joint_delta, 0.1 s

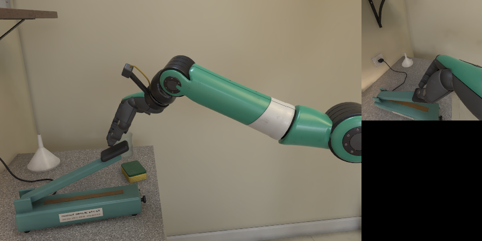R joints 22 42 69 -21 -67 75, 861 -355 230, 57 6 -82, 10 -99 0, 0, tips 22 45 153, 24 71 155, 9 54 93. Camera 782 375 530, -13 -93 -34, -99 14 0

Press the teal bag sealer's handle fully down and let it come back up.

R504470508500522504501t500500501i500500500m500500499
